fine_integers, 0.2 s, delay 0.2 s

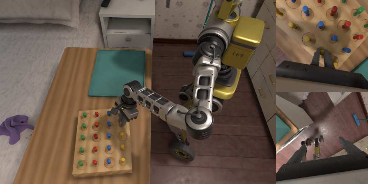R 379 -270 250, 0 0 -100, 0 -100 0, 110. L 292 510 78, 15 28 -95, 88 -47 0, 14. Base. Camera 13 878 923, 28 -53 -80, -89 -46 -1
37888,-27032,24974,-31412,18,-22,11000,29249,51029,7780,-25256,-15196,-4098,1439,0,0,0

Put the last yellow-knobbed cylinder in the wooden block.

37942,-26980,24956,-31418,19,-12,11000,29263,51029,7477,-25247,-15190,-4079,3639,2,6,-2
